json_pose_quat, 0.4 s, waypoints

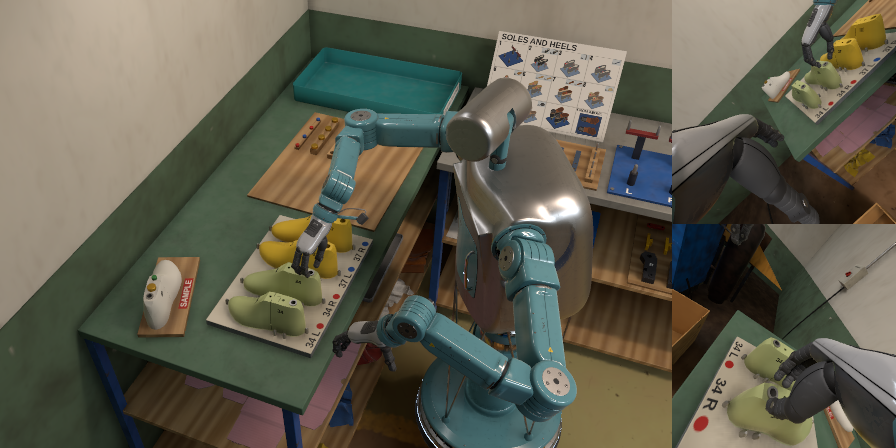R 549 11 939, 8 2 -100, 74 66 7, 26, tips 15 26 124, 24 67 125, 6 67 125. L 450 350 997, 0 0 -100, -87 50 0, 96, tips 15 12 123, 21 -106 124, 4 -106 125. Base. Camera 570 1283 2246, -5 -74 -67, -100 10 -3
{"right": {"position": [0.549, 0.011, 0.939], "rotation": [0.035, 0.409, 0.911, 0.025], "gripper": 0.026, "thumb": [0.015, 0.026, 0.124], "index": [0.024, 0.067, 0.125], "middle": [0.006, 0.067, 0.125]}, "left": {"position": [0.450, 0.350, 0.997], "rotation": [0.001, 0.500, -0.866, 0.001], "gripper": 0.096, "thumb": [0.015, 0.012, 0.123], "index": [0.021, -0.106, 0.124], "middle": [0.004, -0.106, 0.125]}, "base": [0.000, 0.000, 0.000]}

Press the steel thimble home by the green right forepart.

{"right": {"position": [0.566, 0.025, 0.952], "rotation": [0.005, 0.406, 0.914, 0.005], "thumb": [0.015, 0.027, 0.124]}, "left": {"position": [0.449, 0.350, 0.996], "rotation": [0.000, 0.500, -0.866, 0.002]}}
